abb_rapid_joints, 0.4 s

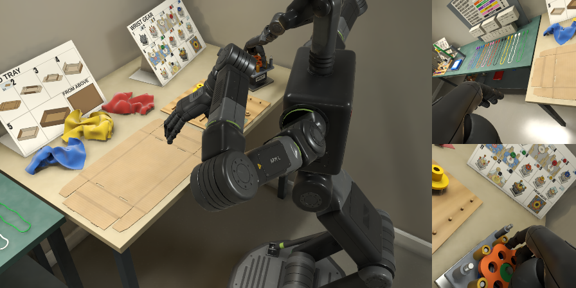R joints 55 110 -82 100 87 -26 15, 302 -632 109, 0 -2 -100, 95 -31 0, 58, tips 15 -3 125, 15 94 126, 6 45 63, -10 43 56, -22 41 51. L joints 138 64 -86 140 -78 107 -87, 276 239 387, 0 1 -100, -94 -34 0, 96, tips 15 12 123, 21 -106 124, 4 -106 125, -13 -107 122, -28 -104 102. Torso joints 325. Base. Camera -34 1056 1069, 23 -74 -64, -96 -27 -3
T_ROB_R: MoveAbsJ [55.2,110.4,-82.3,100.2,86.7,-25.8,14.6], vmax, fine, tool0;
T_ROB_R: g_MoveTo 57.7;
T_ROB_R: Set_thumb [14.8,-3.3,124.5];
T_ROB_R: Set_index [14.7,94.0,125.6];
T_ROB_R: Set_middle [6.0,44.7,62.9];
T_ROB_R: Set_ring [-10.0,43.1,56.2];
T_ROB_R: Set_little [-21.7,41.4,51.4];
T_ROB_L: MoveAbsJ [138.4,63.6,-85.8,140.3,-77.8,107.1,-86.9], vmax, fine, tool0;
T_ROB_L: g_MoveTo 96.0;
T_ROB_L: Set_thumb [15.0,12.0,123.1];
T_ROB_L: Set_index [21.1,-105.6,124.2];
T_ROB_L: Set_middle [4.0,-106.2,125.3];
T_ROB_L: Set_ring [-12.5,-106.9,121.5];
T_ROB_L: Set_little [-28.1,-104.4,102.2];
Set_torso [324.7];
Set_base [0.0,0.0,0.0];

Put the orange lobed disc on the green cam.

T_ROB_R: MoveAbsJ [55.9,112.1,-77.1,101.9,88.3,-31.5,14.1], vmax, fine, tool0;
T_ROB_R: g_MoveTo 62.3;
T_ROB_R: Set_thumb [15.1,-6.6,124.5];
T_ROB_R: Set_index [14.7,98.2,125.7];
T_ROB_R: Set_middle [6.0,44.2,64.3];
T_ROB_R: Set_ring [-10.0,42.7,57.1];
T_ROB_R: Set_little [-21.5,40.9,52.4];
